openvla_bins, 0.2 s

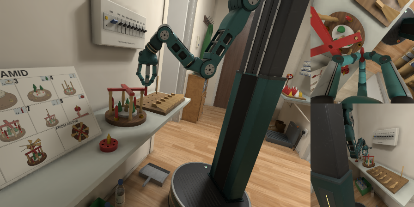R -44 -101 756, -9 94 33, 91 21 -36, 8, tips 0 -12 151, 11 6 152, -10 6 151. Base. Camera 1112, 9 -94 -32

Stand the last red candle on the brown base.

119 149 121 129 122 128 7 128 128 128 128 128 128 128 128 128 128 128 128
